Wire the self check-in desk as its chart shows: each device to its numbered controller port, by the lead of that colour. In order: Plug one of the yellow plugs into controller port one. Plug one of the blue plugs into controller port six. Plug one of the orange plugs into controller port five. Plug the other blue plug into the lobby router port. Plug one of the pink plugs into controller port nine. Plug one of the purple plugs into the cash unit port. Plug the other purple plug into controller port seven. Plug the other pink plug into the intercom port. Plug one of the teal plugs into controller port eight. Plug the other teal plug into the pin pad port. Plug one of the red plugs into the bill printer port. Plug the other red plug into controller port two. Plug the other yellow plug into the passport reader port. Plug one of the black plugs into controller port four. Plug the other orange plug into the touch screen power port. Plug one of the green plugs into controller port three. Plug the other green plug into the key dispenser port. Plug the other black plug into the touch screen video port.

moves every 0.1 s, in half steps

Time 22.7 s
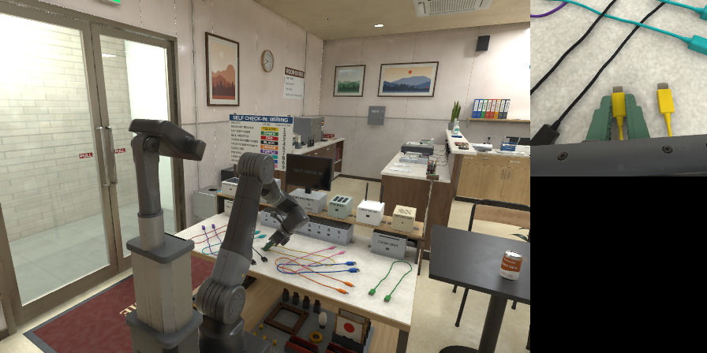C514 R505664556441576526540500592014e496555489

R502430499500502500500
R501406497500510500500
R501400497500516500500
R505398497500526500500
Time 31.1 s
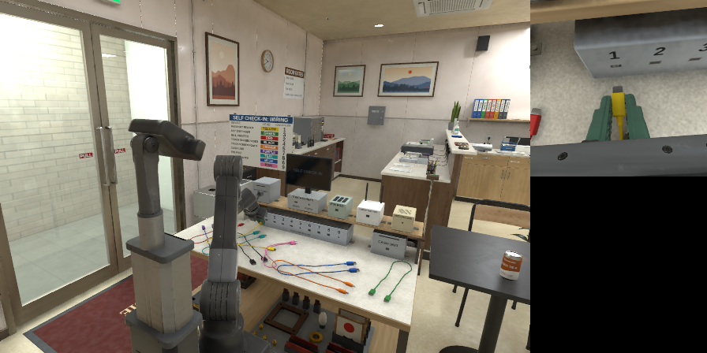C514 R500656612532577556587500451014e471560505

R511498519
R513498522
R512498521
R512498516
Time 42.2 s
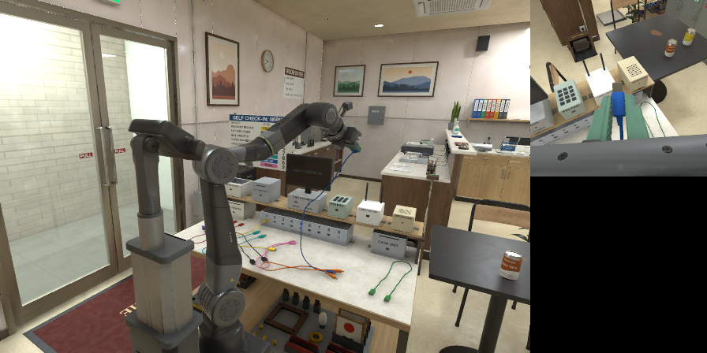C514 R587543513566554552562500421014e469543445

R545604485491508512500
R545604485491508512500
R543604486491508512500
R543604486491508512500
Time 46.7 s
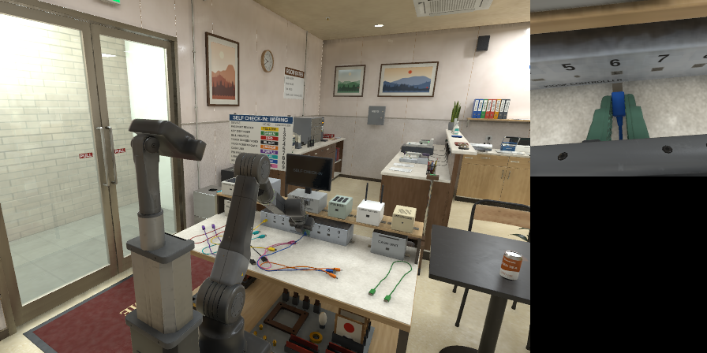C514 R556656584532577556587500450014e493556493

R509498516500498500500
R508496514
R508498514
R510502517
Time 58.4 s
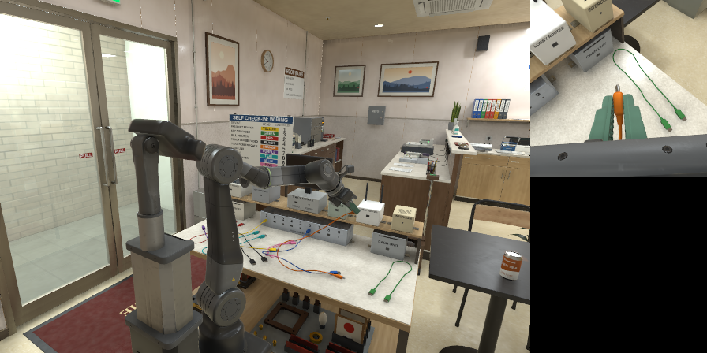C514 R590595507568569527536500407011e472543447

R521390485505498485500
R523390484505498485500
R523390484507496484500
R520388483507496484500
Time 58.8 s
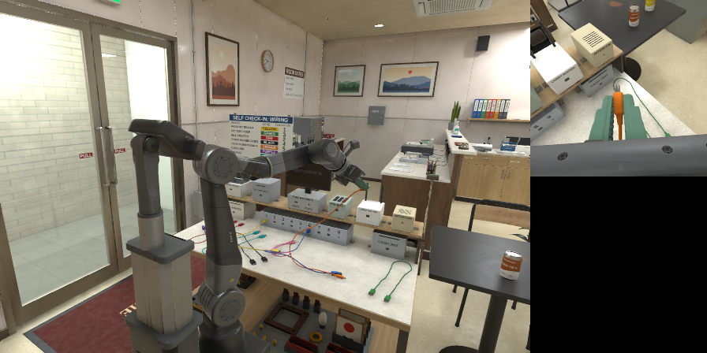C514 R595571503574559531539500408011e469543445

R520388483505498485500
R520390483505498485500
R520390483505496485500
R520388483507496484500
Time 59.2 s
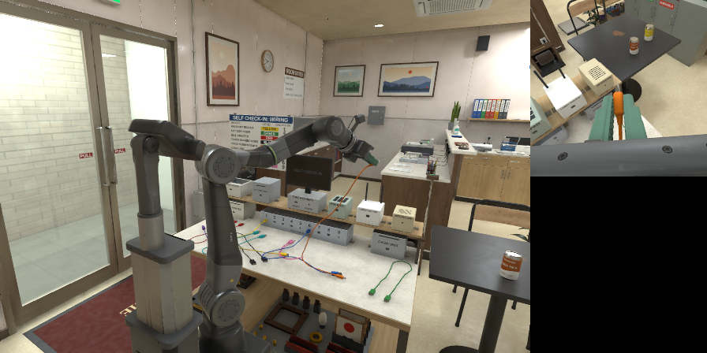C514 R599547500579550535541500409011e470543446

R520390483507498484500
R520390486506498487500
R516388488506496487500
R504388495507492484500
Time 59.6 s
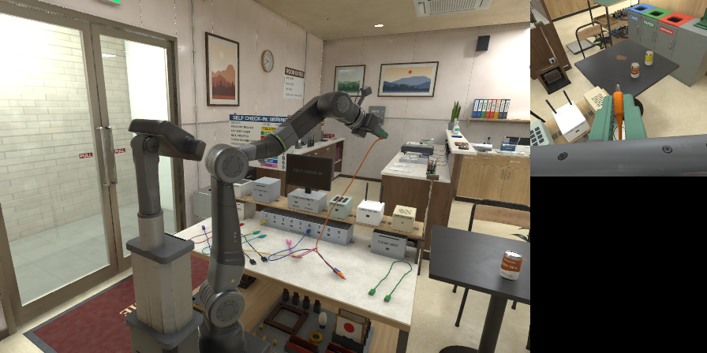C514 R603523497582540540543500410011e476543449

R486390504507490484500
R460400519507486489500
R439416534505484492500
R419436548503482494500
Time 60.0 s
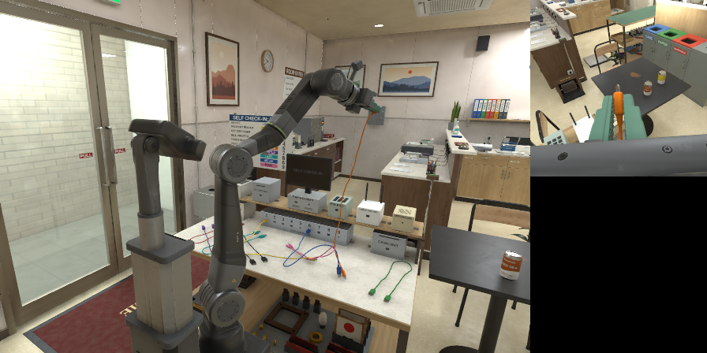C514 R594503502581532550552500415011e479543451

R410456556502480496500
R405468559502478499500
R403474560500478500500
R403476560500480500500
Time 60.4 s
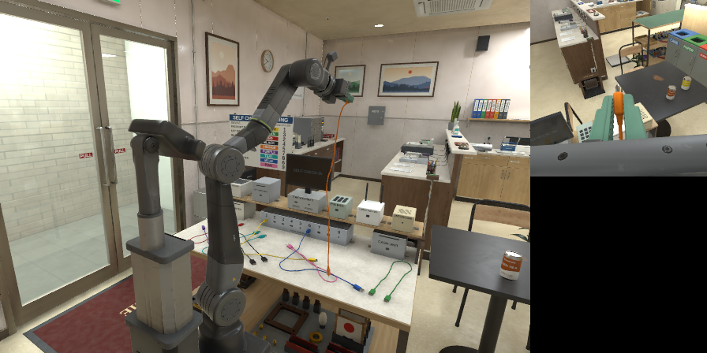C514 R573497514573531561565500424011e473543448

R402478558500480500500
R403478560500480500500
R401478561500478500500
R402478562501478502500
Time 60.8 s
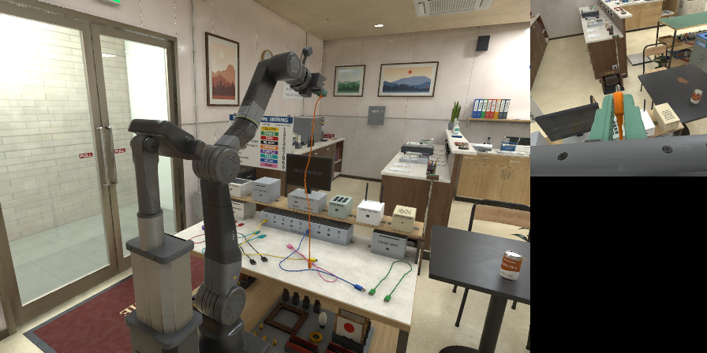C514 R552492527563531572575500434011e470543445

R403478560501480502500
R403482560498480501500
R403488560498478501500
R411514557497480502500
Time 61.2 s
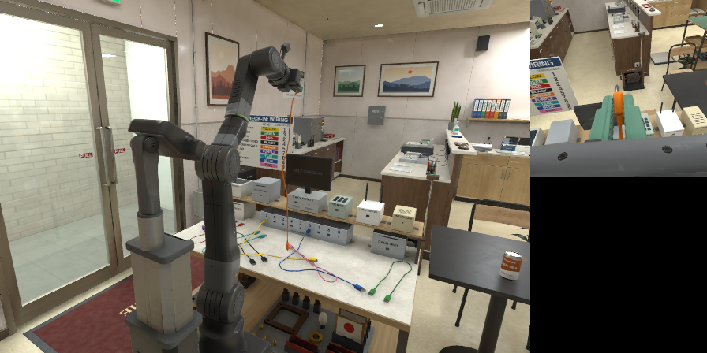C514 R531488540552532580584500446011e471543446

R426544551493484504500
R462578530490492506500
R501600506487498510500
R529608490487504510500
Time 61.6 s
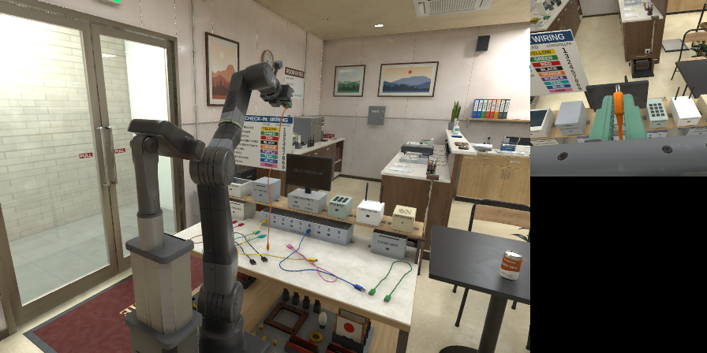C514 R526506545546540579586501450011e469543438

R539608484486508508500
R541608483486508508500
R540606481486508508500
R540604481488508507500
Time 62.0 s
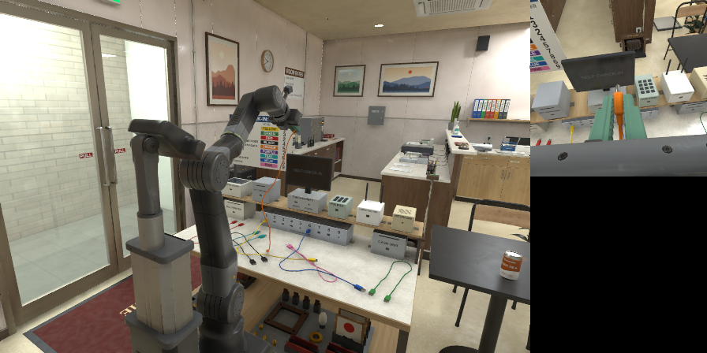C514 R534529541548550572583500445011e465544430

R540604481488510507500
R540604481487510510500
R540604481487508510500
R540604481488508507500
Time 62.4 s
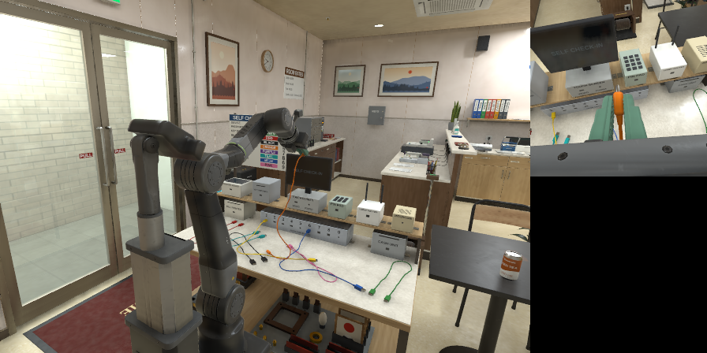C514 R543552537548559565580501440011e462545429

R540604481488508507500
R540602481489510509500
R541604483489510509500
R538604485489508509500
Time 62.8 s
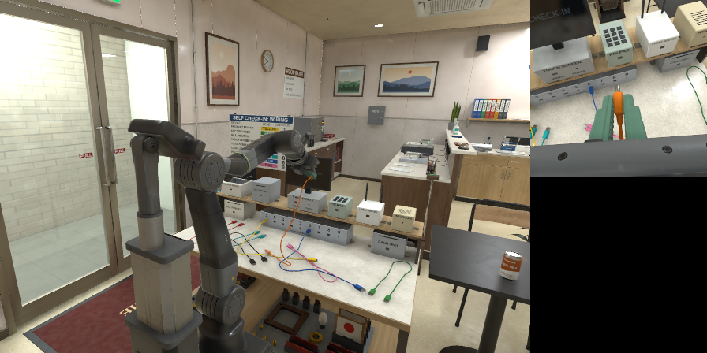C514 R552575533549567556576500434011e462544432

R535606489489506509500
R527606498489506509500
R518606510491504508500
R505604527492500507500
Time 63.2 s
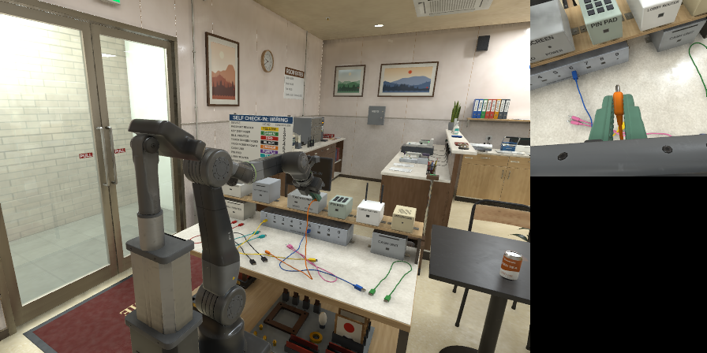C514 R557598534546574550573500432011e466543439

R493600544494496506500
R482592557498492504500
R473582565498490501500
R464576570498488501500
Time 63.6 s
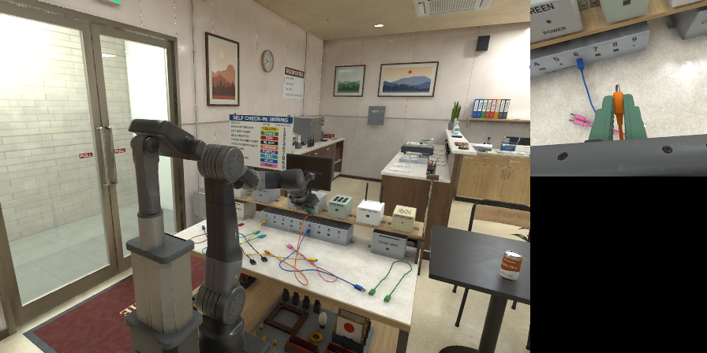C514 R553617547541576550577500436011e472543449

R460572574498486501500
R460570577501486502500
R460570577501488502500
R461570576500488500500
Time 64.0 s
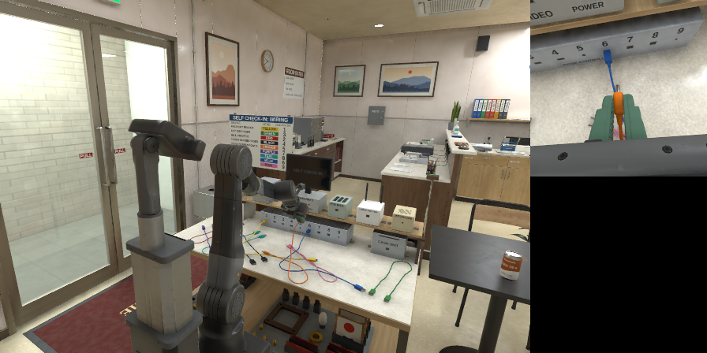C514 R545633563536577553583500444011e478544463

R461568576500488500500
R471564573500488500500
R484560567503490501500
R500556558
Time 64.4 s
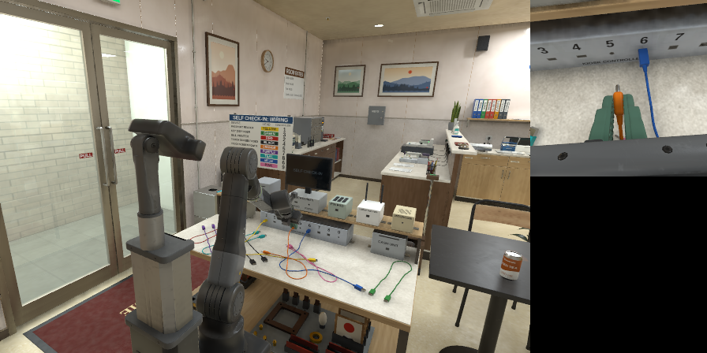C514 R540648579532577556587500450011e482549480

R511548547500498500500
R518538538
R517530529
R510516517
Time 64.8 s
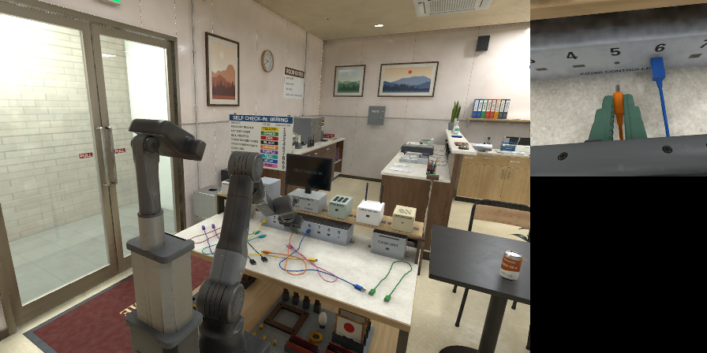C514 R543656587531577555587500451011e487554492

hold
R501498497
hold
hold
hold
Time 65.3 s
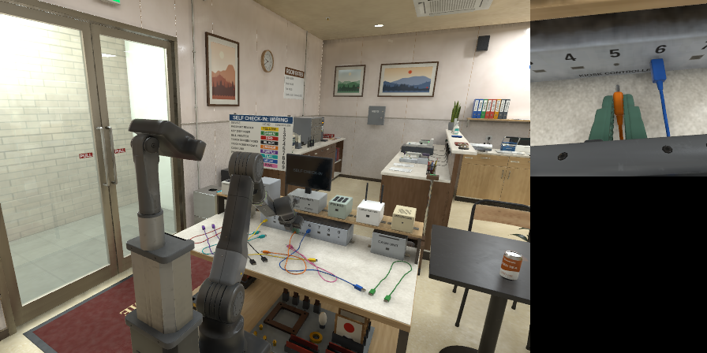C514 R543656587532577556587500451011e487555493

R505498509
R511498519
R513498522
R512498521
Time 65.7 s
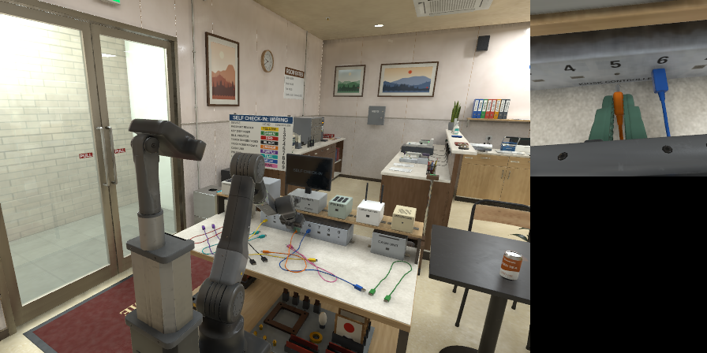C514 R545656591532577555587500451011e488556495

R513498518
R512498516
R510500517
R512504521502500499500
